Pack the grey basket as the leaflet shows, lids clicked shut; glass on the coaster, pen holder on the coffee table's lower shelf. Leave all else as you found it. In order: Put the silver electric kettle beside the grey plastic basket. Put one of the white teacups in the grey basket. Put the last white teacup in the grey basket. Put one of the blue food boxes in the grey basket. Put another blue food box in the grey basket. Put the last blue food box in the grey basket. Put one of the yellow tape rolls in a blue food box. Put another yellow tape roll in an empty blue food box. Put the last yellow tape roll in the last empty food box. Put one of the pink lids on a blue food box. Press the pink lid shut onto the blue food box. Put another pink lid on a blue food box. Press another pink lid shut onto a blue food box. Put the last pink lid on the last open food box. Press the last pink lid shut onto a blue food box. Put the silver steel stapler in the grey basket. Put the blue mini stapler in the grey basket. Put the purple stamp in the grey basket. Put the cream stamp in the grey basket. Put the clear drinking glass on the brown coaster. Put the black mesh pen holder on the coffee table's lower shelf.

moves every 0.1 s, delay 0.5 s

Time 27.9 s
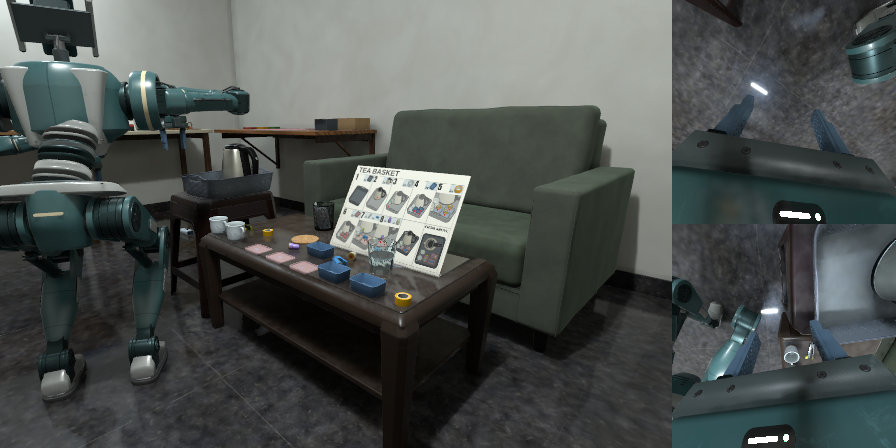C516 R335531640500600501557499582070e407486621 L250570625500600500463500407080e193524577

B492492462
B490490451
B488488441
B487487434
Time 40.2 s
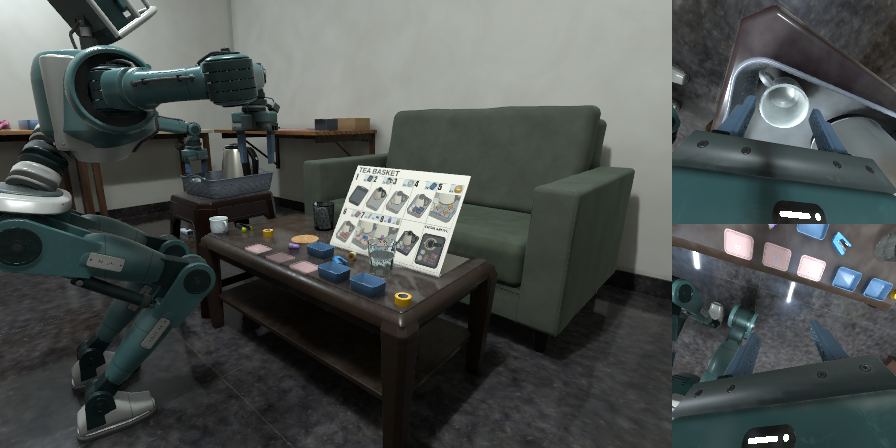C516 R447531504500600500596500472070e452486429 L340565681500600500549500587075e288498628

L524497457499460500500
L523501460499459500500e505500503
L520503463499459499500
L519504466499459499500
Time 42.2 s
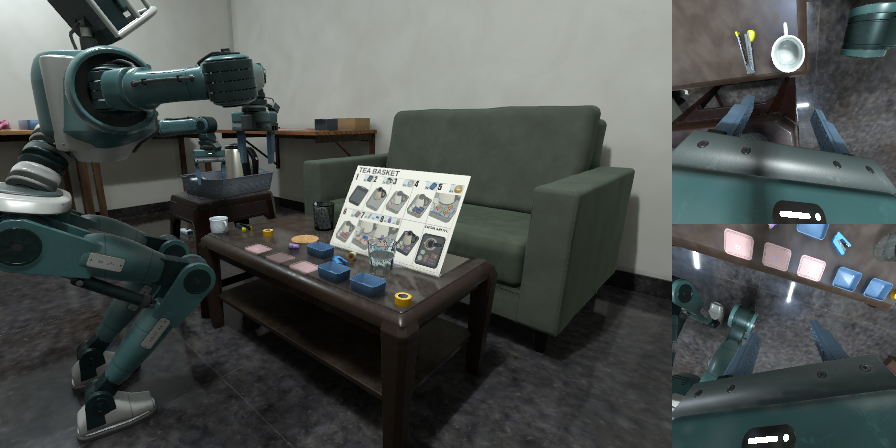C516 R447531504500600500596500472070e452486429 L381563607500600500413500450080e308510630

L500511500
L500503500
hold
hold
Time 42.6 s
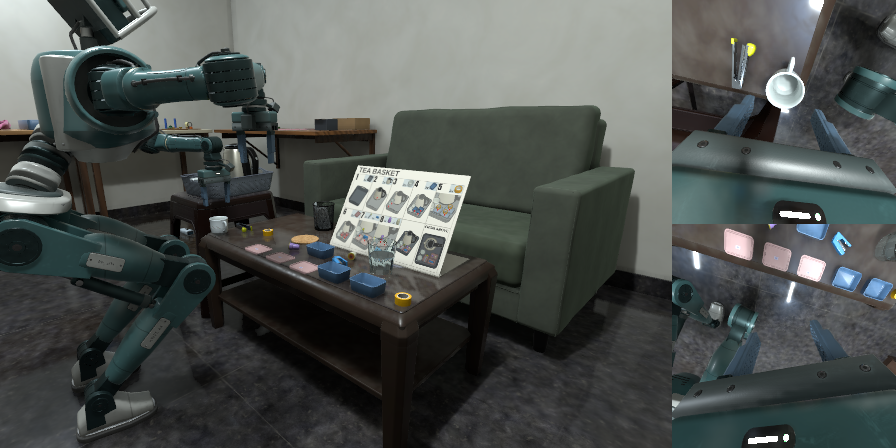C516 R447531504501600500596500472070e452486429 L387582597500600500431500427080e317521626

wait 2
L499507501500501500500
L499515501499503500500
L499519500499503500500
L500519500
L501516500
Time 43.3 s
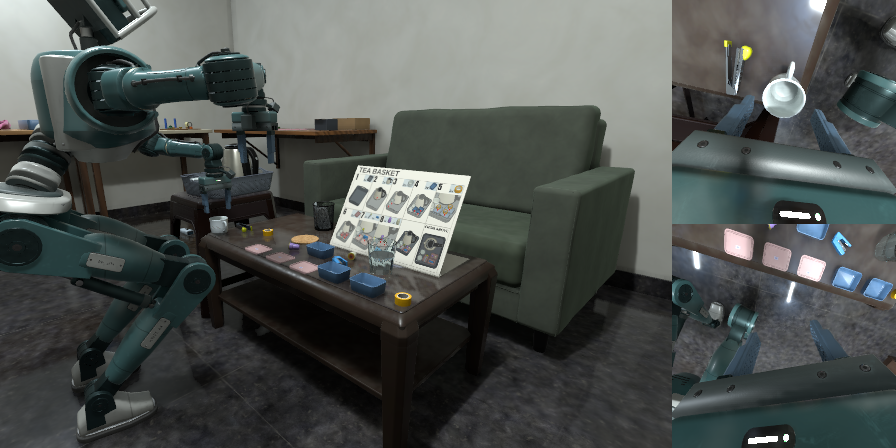C516 R447531504500600500596500472070e452486429 L387586597500600500431500428080e318524625

L500513499
L500508500
hold
hold
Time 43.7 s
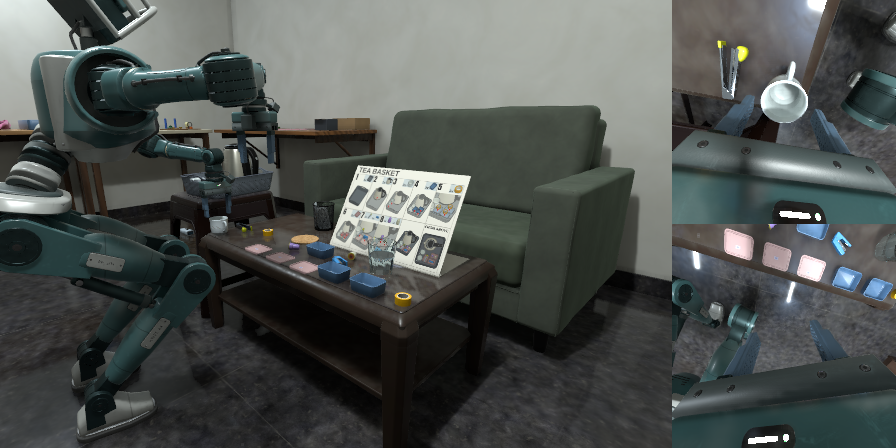C516 R447531504500600500596500472070e452486429 L387591597500600500429500430080e317526624

L500500500500501500496
hold
L500500500500500500496
hold
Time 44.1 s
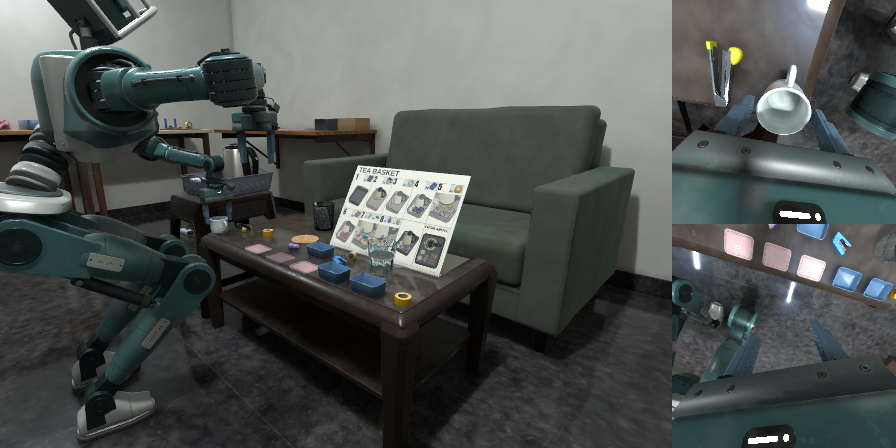C516 R447531504500600500596500472070e452486429 L387597597500600500429500430080e317528623

L500499500500500500496
hold
L500500500500500500496
hold
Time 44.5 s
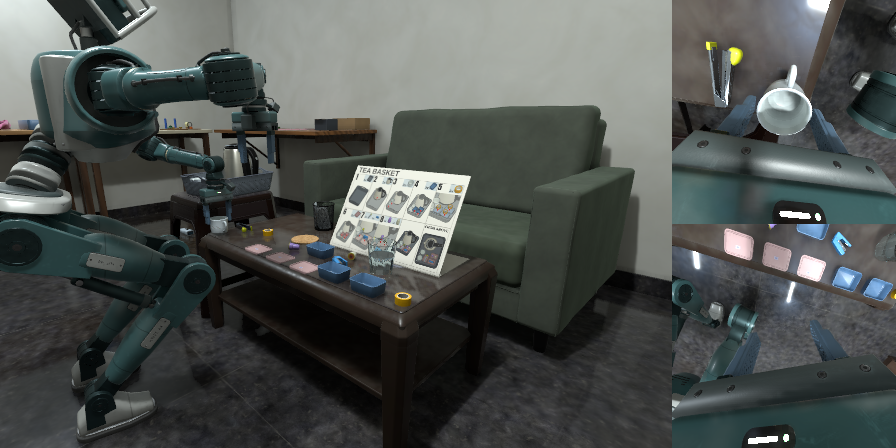C516 R447531504500600500596500472070e452486429 L387597597500600500428500431076e317528623

hold
hold
L500490500
L500478500e500490506
L500466500e500485508
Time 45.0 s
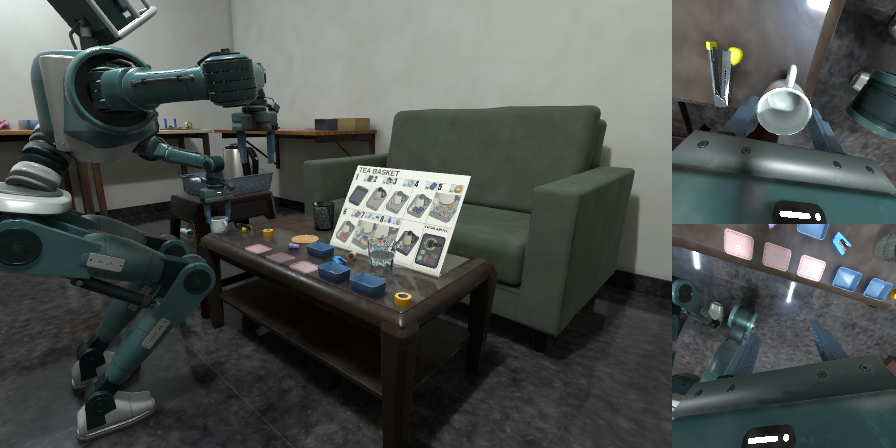C516 R447531504500600500596500472070e452486429 L387597597500600500428500430068e317528623

L500457500e500484508
L499448503e500481509
L497443508e498478510
L493443518500505500500e492475510
L490448528500512500500e485472510
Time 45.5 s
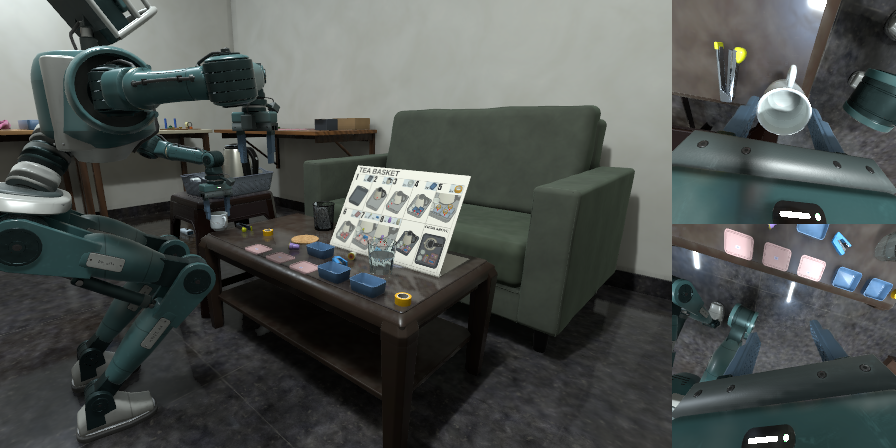C516 R447531504500600500596500472070e452486429 L387591597500600500428500430068e317526624

L487456537500521501500
L484463544500530501500
L482470549500536500500
L482475550500539500500
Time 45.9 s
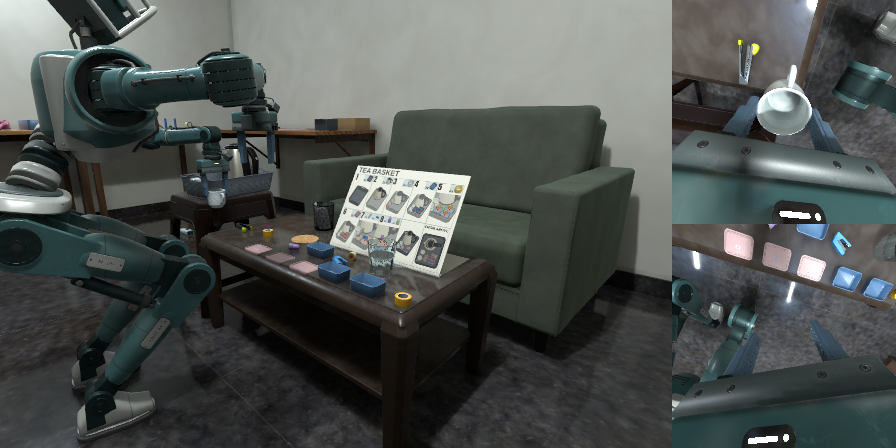C516 R447531504500600500596500472070e452486429 L386567600500600500427500431068e317518628

L482481550501541500500
L483485549501541500500
L483487548500541500500
L483489548500541500500
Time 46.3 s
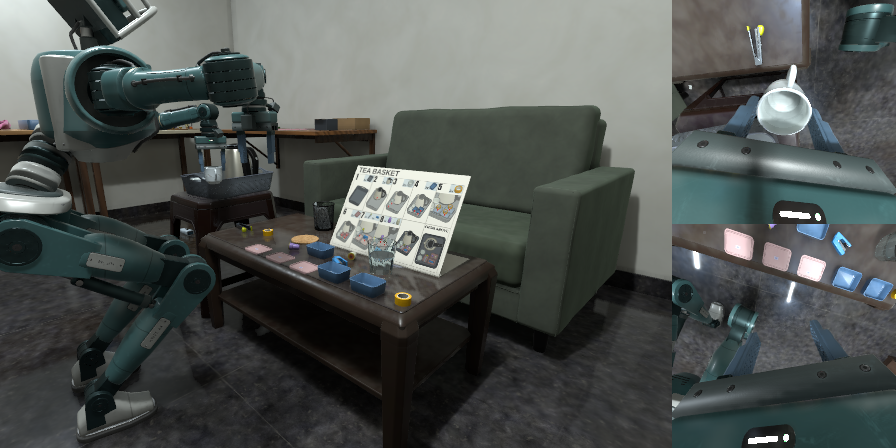C516 R447531504500600500596500472070e452486429 L380548617500600499408500462068e308506631

L483491549501541500500
L483492550501542500500
L481494552501542500500
L480496554501540500500
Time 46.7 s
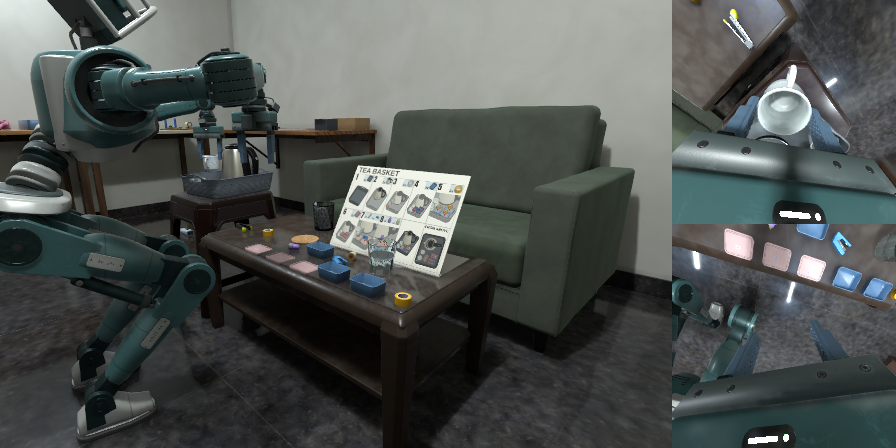C516 R447531504500600500596500472070e452486429 L372540639500600500402500522068e299499631

L481500556501537500500e514497504
L481505556501534500500e518497504
L483514549501525501500e521501503
L487522538501515501500e521503503
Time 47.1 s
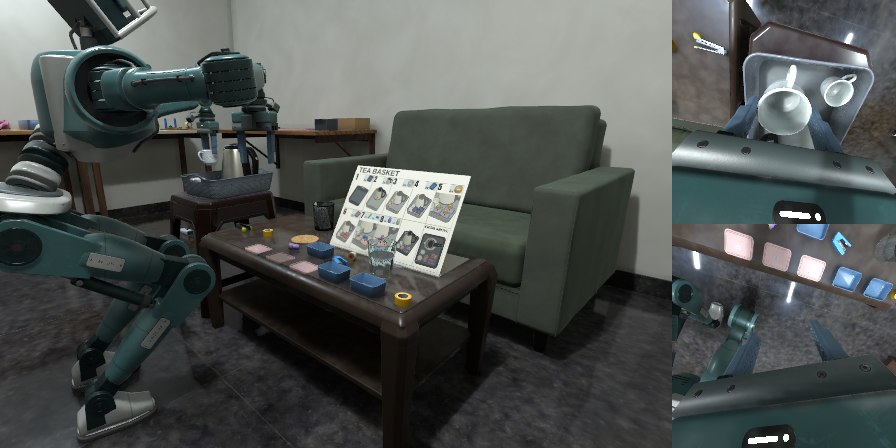C516 R447531504500600500596500472070e452486429 L364537661500600499434501575068e296496631

L493524523501508500500
L498520511
L500512503
L500504500501500501500
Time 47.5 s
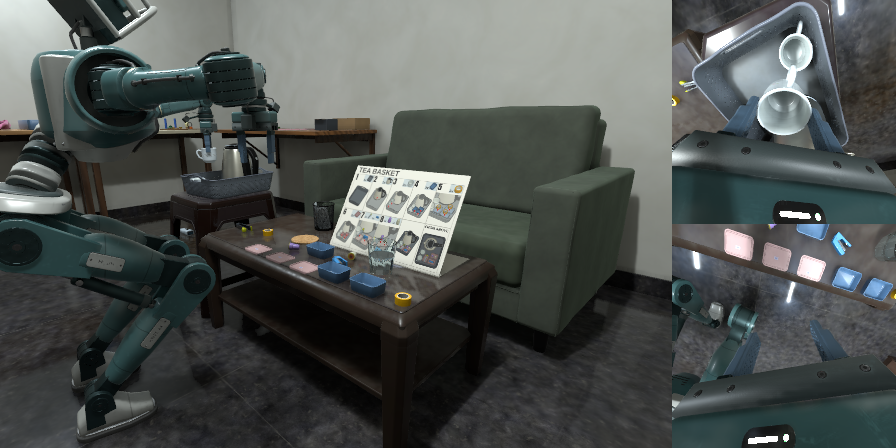C516 R447531504501600500596500472070e452486429 L355538685501600499481501598068e302495632

hold
hold
L502510502
L504521504
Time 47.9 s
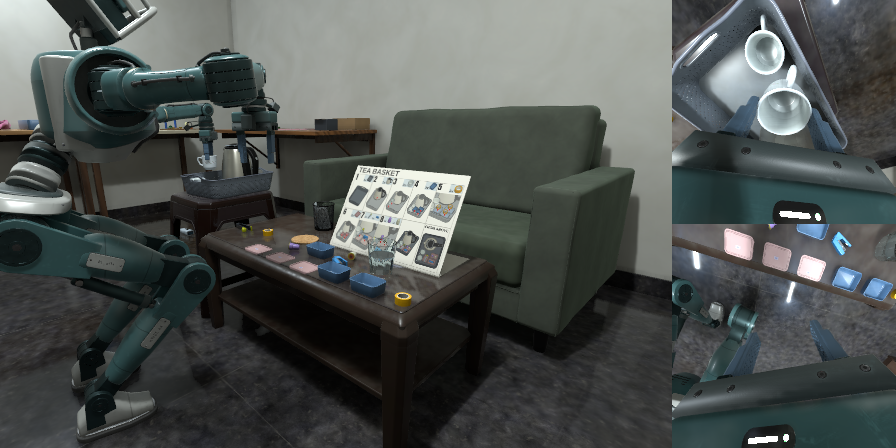C516 R447531504500600500596500472070e452486429 L352547694500600499491501600068e308497633

L505527505
L505527505
L503525503
L501523501
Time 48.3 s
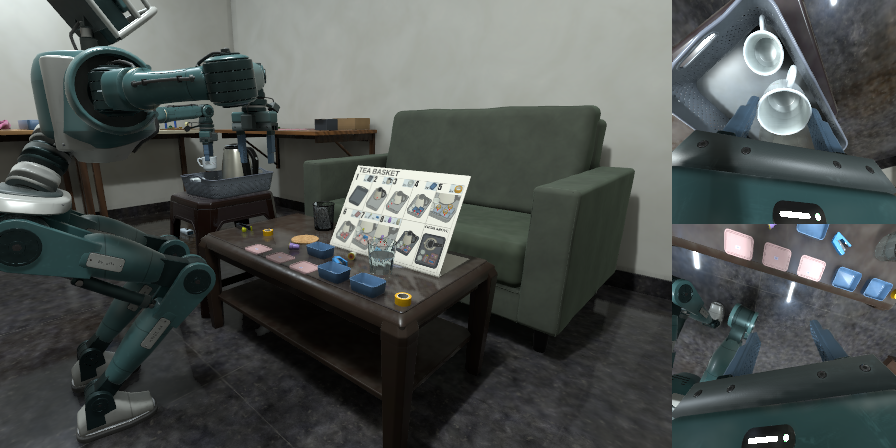C516 R447531504500600500596500472070e452486429 L352548694500600500491500600068e308498633

L500521501500500499500
L500520500
L500516500
L501511500
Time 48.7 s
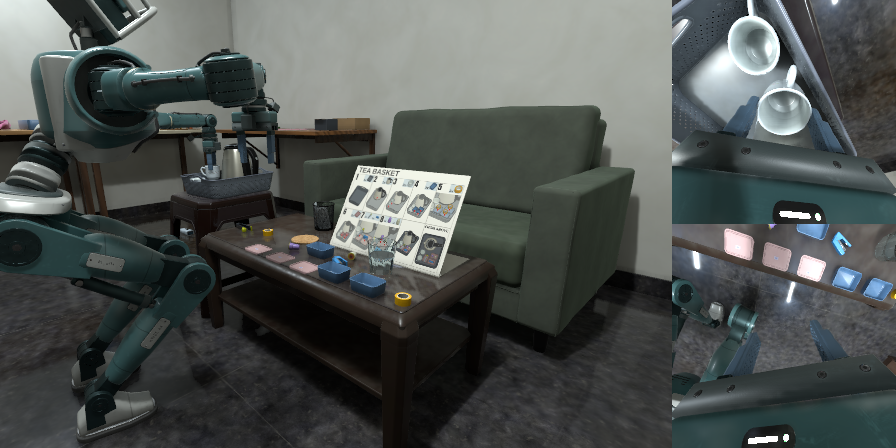C516 R447531504500600500596500472070e452486429 L354560696500600500491500600068e313501633

L500505500
L499501500500500500510
L500500500500500500507
L500500500
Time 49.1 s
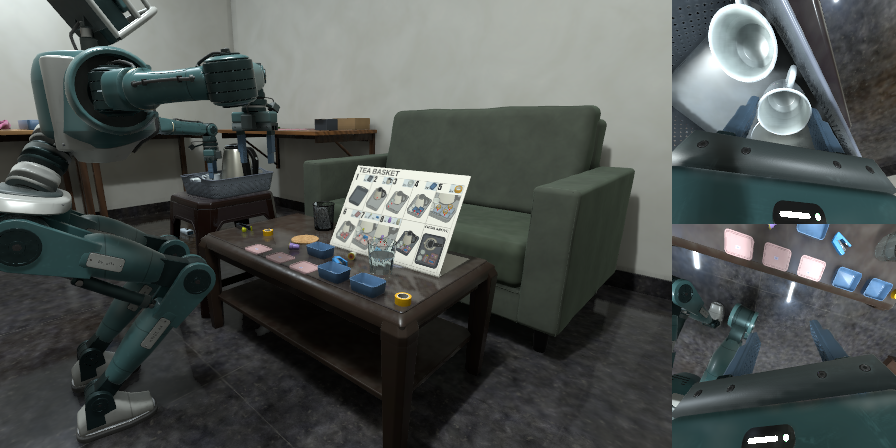C516 R447531504500600500596500472070e452486429 L354569696500600500491500600068e315505632

hold
hold
hold
L500489500
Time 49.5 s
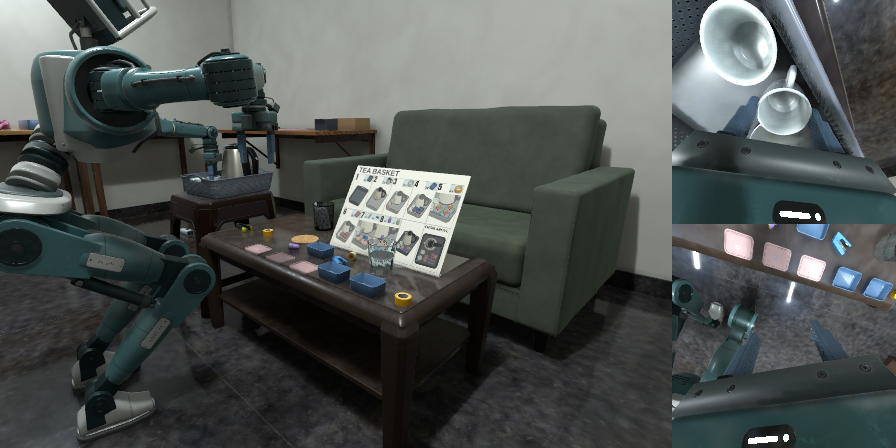C516 R447531504500600500596500472070e452486429 L354571696501600500491500600072e316506632

L500477499
L501466496
L504460491500500500493
L509461476499501500500
L514467460499502500500e473488499
L517480448500504501500
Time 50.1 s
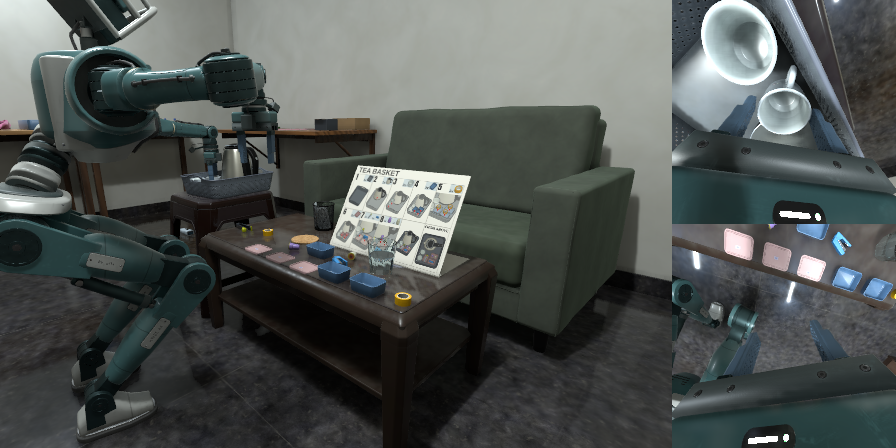C516 R447531504500600500596500472070e452486429 L354570696500600500491500600075e315506632

L520493441500505501500
L522504438499506500500
L523509439499507500500
L525512440499508500500
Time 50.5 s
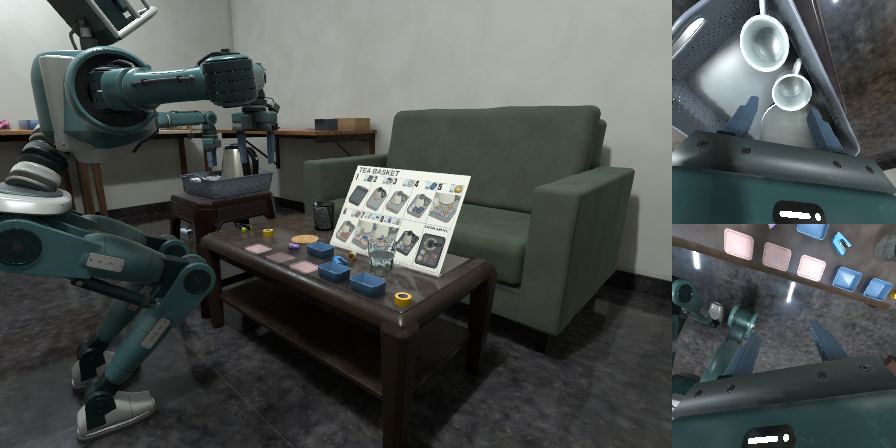C516 R447531504500600500596500472070e452486429 L356553691501600500492500600068e308501632

L528513442498509500500
L533514445498509500500e522509503
L537515447499509500500e530512503
L541514452500508500500
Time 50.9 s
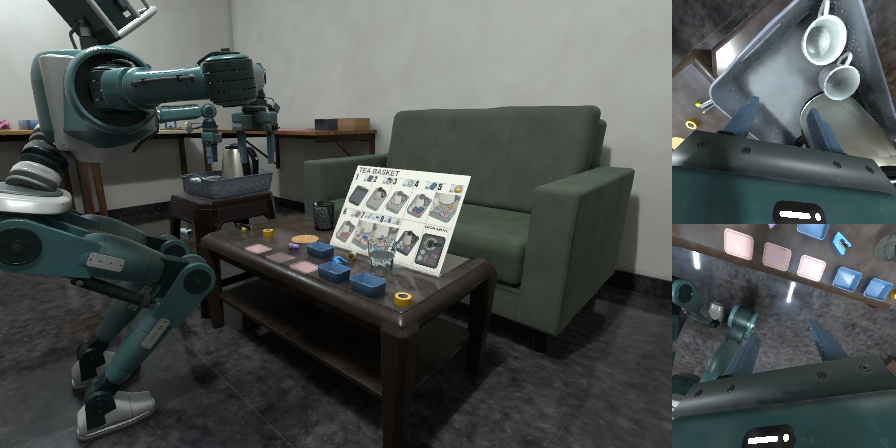C516 R447531504500600500596500472070e452486429 L364548667500600501499499600068e298499631

L544515456500508500500
L549515461499508500500
L552516466499508499500
L552522469500507499500
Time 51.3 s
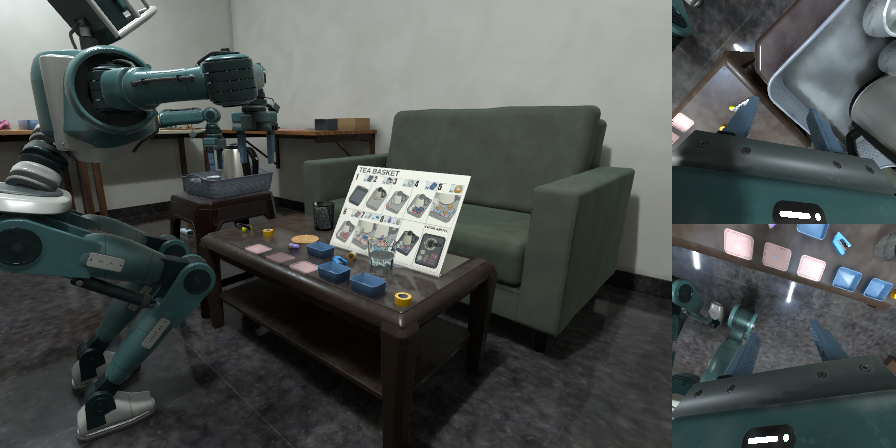C516 R447531504500600500596500472070e452486429 L377554641500600500512500599068e303502631

L550528472500506500500
L540536478500505500500
L528540485500503499500
L515536493
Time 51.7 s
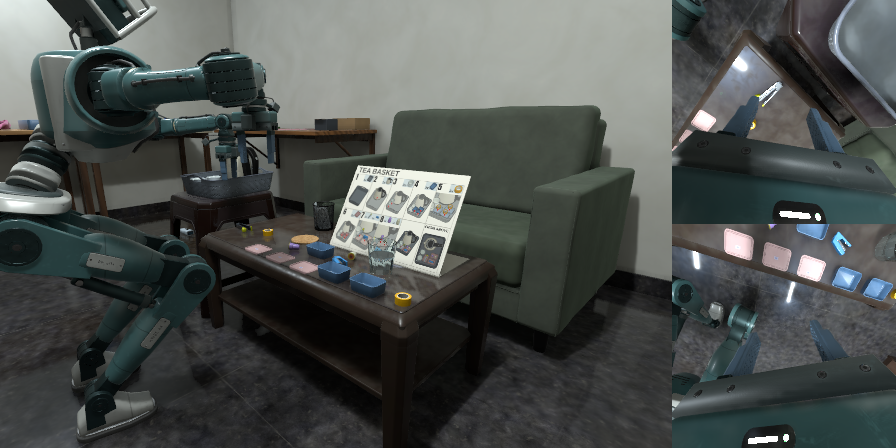C516 R447531504501600500596500472070e452486429 L396560622499600500524500597068e322510630

L506527498
L501515500
L500505500
hold
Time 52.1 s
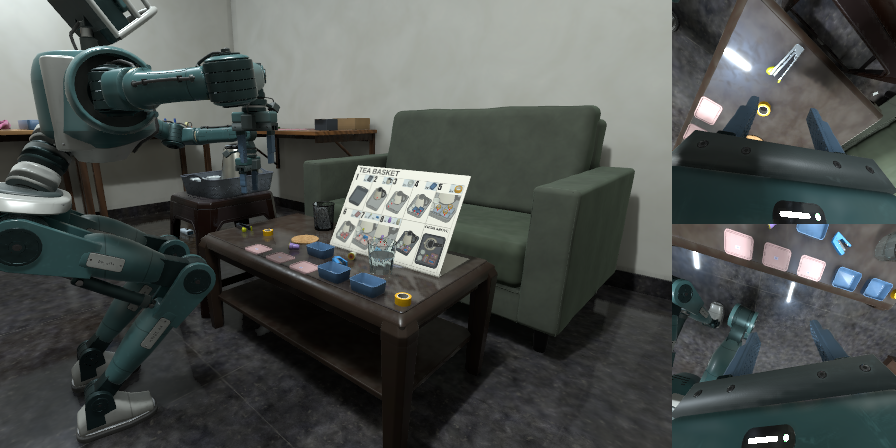C516 R447531504501600500596500472070e452486430 L417572609499600500533501594068e344518623

hold
hold
hold
B501497496
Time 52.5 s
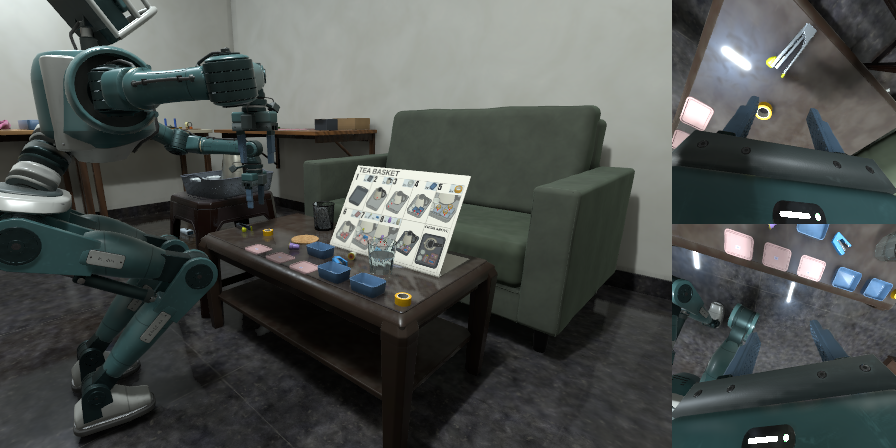C516 R447531504501600500596500472070e452486429 L422584607500600500534501594068e348523618

B503492488
B506485478
B509479470
B510474463
B511470457
B512467453
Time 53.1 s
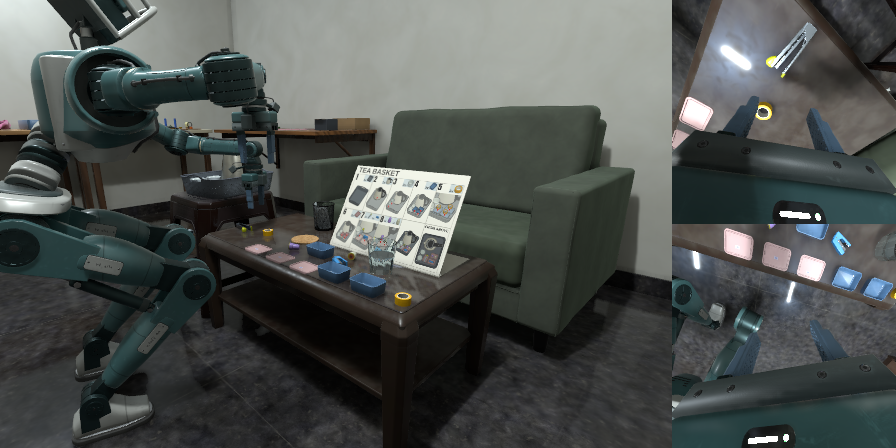C516 R447531503501600500596499471070e452486429 L422584606500600500534500594068e348523618

B513466451
B513466451
B512466452
B512469455
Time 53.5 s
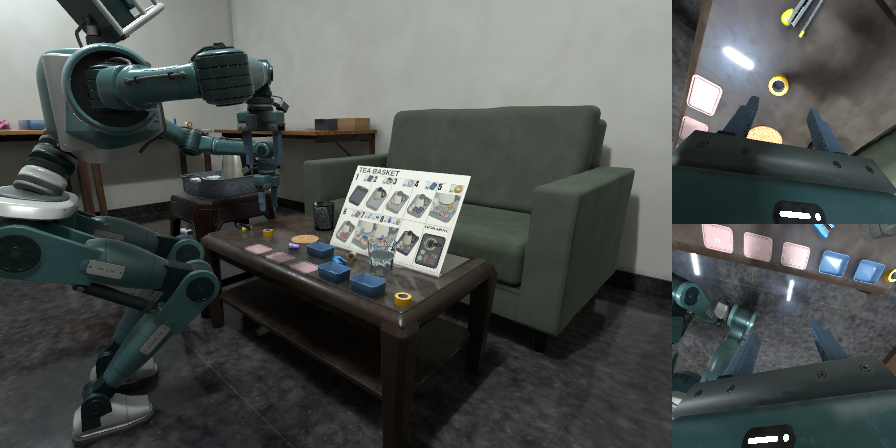C516 R454531488501600500593500463070e453486414 L439584593500600499542501591068e366523612

B511473460
B509477467
B506482475
B504489484
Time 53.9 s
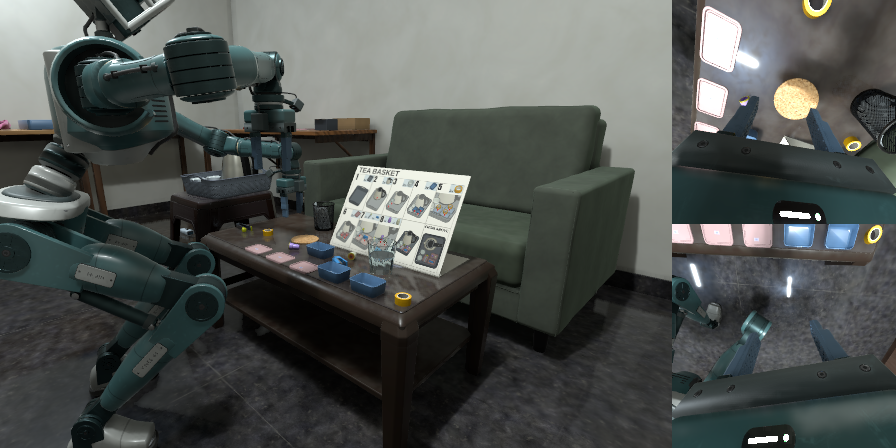C516 R464531462501600500586500450070e451486388 L464584568500600500556501583068e395523597

B502495493
hold
hold
hold
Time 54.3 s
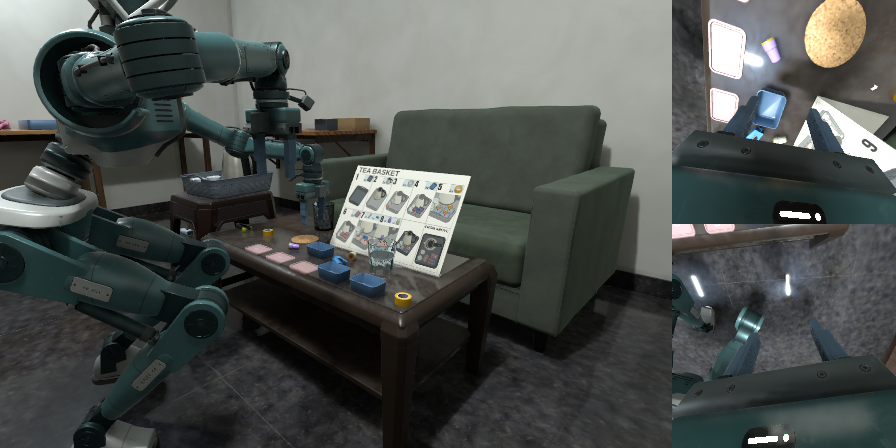C516 R469531438500600500579500439070e447486367 L482584544500600500565500576068e417523581

hold
L500509497500501500500
L501518495
L501525493500502500500
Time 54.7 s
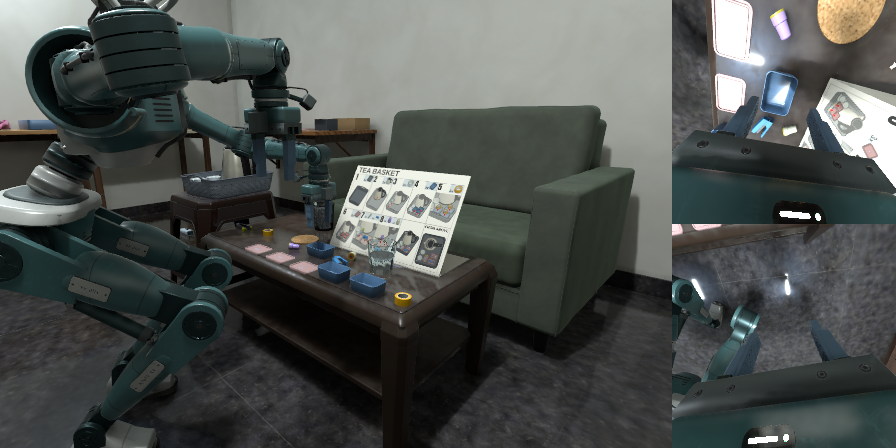C516 R469531433500600500578500437070e445486362 L486584538500600500568500574068e422523577

L501528493
L501526494500502500500
L501522496
L501519498
